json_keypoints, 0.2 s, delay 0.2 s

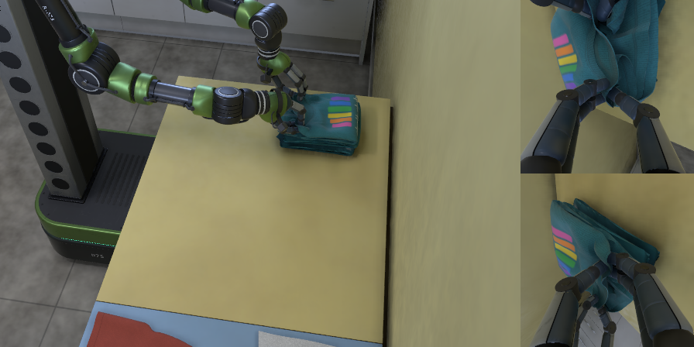R 697 -171 833, 54 30 -79, -69 -38 -62, 0, tips 0 -6 146, 12 3 147, -12 4 147. L 684 -63 839, 64 -17 -75, -73 18 -66, 0, tips 0 6 146, 12 -5 147, -12 -6 147. Base. Camera 777 -1295 1994, -10 63 -77, 99 16 0
{"right": {"points": [632.6, -207.2, 927.3, 704.3, -167.5, 839.0, 690.5, -175.2, 826.7], "thumb": [0.0, -5.9, 146.2], "index": [11.5, 3.4, 147.5], "middle": [-11.5, 4.2, 147.2]}, "left": {"points": [607.9, -42.8, 929.3, 677.0, -60.8, 832.2, 691.6, -64.5, 845.4], "thumb": [0.0, 6.4, 146.2], "index": [11.5, -5.1, 147.2], "middle": [-11.5, -6.0, 147.1]}, "base": [0.0, 0.0, 0.000]}

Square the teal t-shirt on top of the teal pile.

{"right": {"points": [626.2, -208.0, 944.2, 697.8, -168.4, 855.8, 684.1, -176.0, 843.5], "thumb": [0.0, 22.1, 128.2], "index": [11.5, -20.4, 134.1], "middle": [-11.5, -17.2, 134.4]}, "left": {"points": [607.1, -42.8, 944.6, 676.1, -60.7, 847.6, 690.8, -64.4, 860.8], "thumb": [0.0, -22.5, 128.6], "index": [11.5, 16.5, 135.0], "middle": [-11.5, 15.9, 135.0]}, "base": [0.0, -0.1, 0.000]}
